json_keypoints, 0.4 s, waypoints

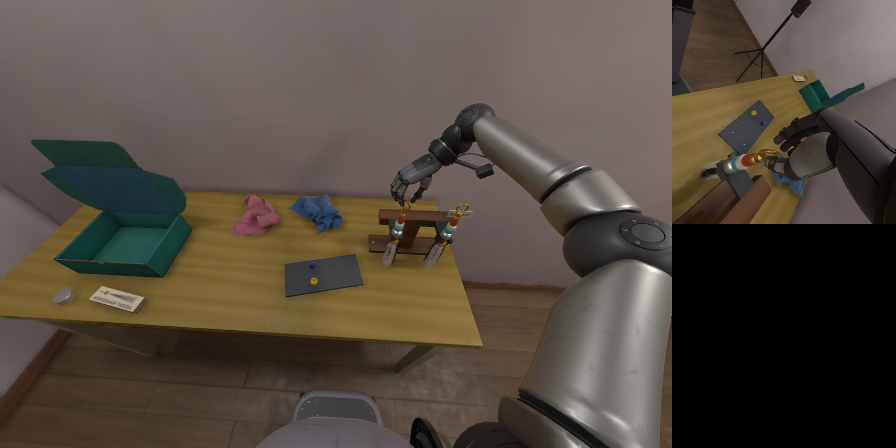R 540 -156 315, 0 0 -100, -23 97 0, 17, tips 12 25 104, 17 54 105, 3 54 105, -10 55 103. Base. Camera 130 2 694, 65 3 -76, 5 -100 0
{"arm": {"points": [540.5, -155.4, 434.5, 544.2, -173.4, 314.5, 535.9, -137.7, 314.5], "thumb": [12.1, 25.1, 104.3], "index": [17.5, 54.2, 105.0], "middle": [3.0, 54.4, 104.9], "ring": [-10.3, 54.8, 102.6]}, "base": [0.0, 0.0, 0.000]}

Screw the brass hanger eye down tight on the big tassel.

{"arm": {"points": [539.2, -156.4, 434.6, 544.3, -173.8, 314.6, 534.0, -138.8, 314.6], "index": [17.4, 53.4, 105.0], "middle": [3.0, 54.6, 105.0], "ring": [-10.3, 54.8, 102.5]}, "base": [-0.2, -0.1, 0.000]}
